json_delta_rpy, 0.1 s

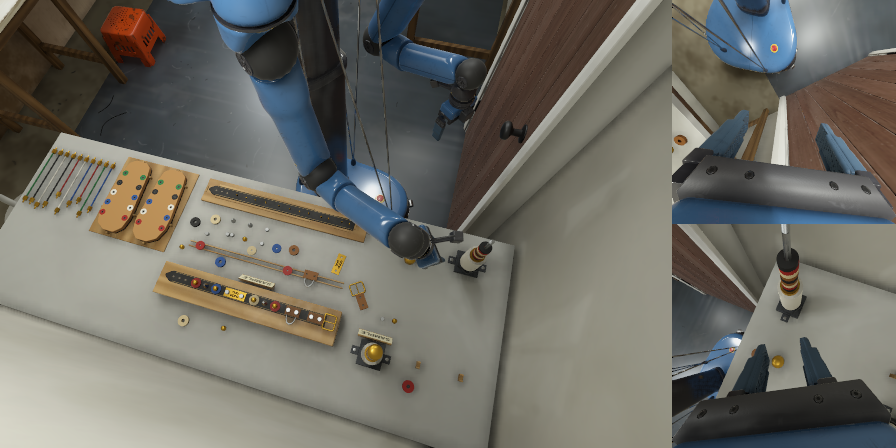R 513 -77 990, 16 45 -88, 94 -35 0, 45. L 236 238 956, 0 0 -100, 0 100 0, 94. Base. Camera 607 -420 1953, -30 18 -94, 59 80 -4

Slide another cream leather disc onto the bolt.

{"right": {"position": {"x": -10.4, "y": -16.4, "z": -13.4}, "rotation": {"roll": -0.8, "pitch": 0.2, "yaw": 2.4}}}
